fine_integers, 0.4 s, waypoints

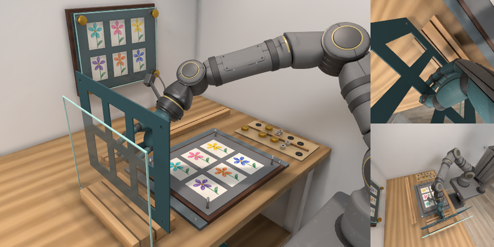R 483 299 178, -1 100 -4, 2 -4 -100, 18, tips 13 23 105, 18 54 106, 3 54 105. Base. Camera 7 580 511, 64 -62 -45, -68 -73 2
48258,29945,17766,-16138,-233,-142,1817,1253,2330,10453,1819,5374,10569,347,5439,10535,0,0,0

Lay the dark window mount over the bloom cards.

48320,23931,20313,-18483,-4586,-1416,343,1402,3716,10075,1750,4364,10270,366,4921,10341,-1,2,4
